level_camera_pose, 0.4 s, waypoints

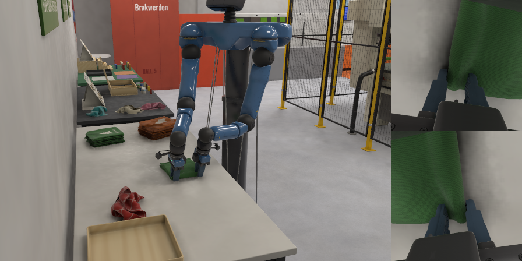R -106 779 1652, -10 97 24, 39 26 -88, 28. L 14 780 1704, -15 96 22, -39 -26 88, 28. Base. Camera 800, 0 31 95, 100 0 0
R473695663490597524539526412028 L504695676485596522461474588028 B500500500

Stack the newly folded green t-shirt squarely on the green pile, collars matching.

R473695663490597524539526412017 L503695677485596522461474588017
